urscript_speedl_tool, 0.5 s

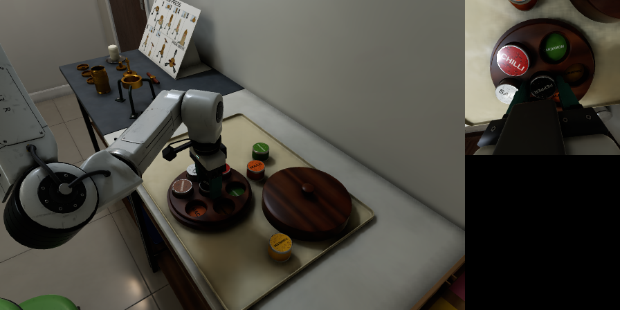R -59 569 575, 0 100 0, 54 0 -84, 56. Base. Camera 1469, 0 63 77, 100 0 0

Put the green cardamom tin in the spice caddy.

speedl(in_tool([0.118, -0.034, -0.051, 0.00, 0.00, 0.00]), a=5)
rq_move(85)
set_base([0.000, 0.000, 0.000])
